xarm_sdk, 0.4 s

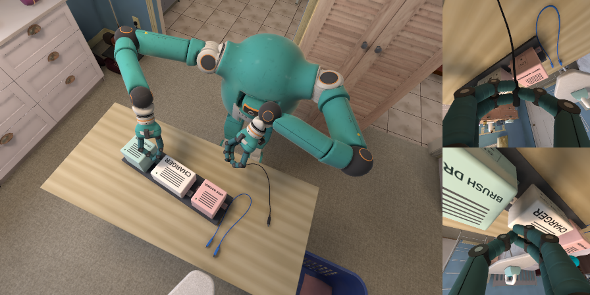R 480 -326 969, 46 21 -86, -42 91 -1, 0, tips 0 -6 144, 12 2 146, -12 2 146. L 428 -37 1016, 46 -34 -82, 78 60 20, 4, tips 0 12 130, 12 -9 130, -12 -11 131. Base. Camera 774 -21 1752, -47 -8 -88, -29 95 7
right.set_servo_cartesian([479.9, -326.5, 969.2, -179.5, 30.4, -154.9])
right.set_gripper_position(0)
right.move_thumb(0.0, -5.8, 144.4)
right.move_index(11.5, 2.5, 146.2)
right.move_middle(-11.5, 2.5, 146.2)
left.set_servo_cartesian([427.9, -37.4, 1016.1, 166.6, 32.5, 120.1])
left.set_gripper_position(29)
left.move_thumb(0.0, 11.5, 129.5)
left.move_index(11.5, -9.0, 130.3)
left.move_middle(-11.5, -10.8, 131.4)
base.move(0.0, 0.0, 0.0)

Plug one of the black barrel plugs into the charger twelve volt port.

right.set_servo_cartesian([479.9, -326.1, 969.2, -179.6, 30.4, -154.9])
right.move_thumb(0.0, -5.6, 144.3)
right.move_index(11.5, 1.8, 146.0)
right.move_middle(-11.5, 1.8, 146.0)
left.set_servo_cartesian([424.5, -93.5, 969.7, 179.0, 32.7, 130.6])
left.set_gripper_position(0)
left.move_thumb(0.0, 4.1, 125.3)
left.move_index(11.5, -1.7, 126.1)
left.move_middle(-11.5, -2.9, 126.7)
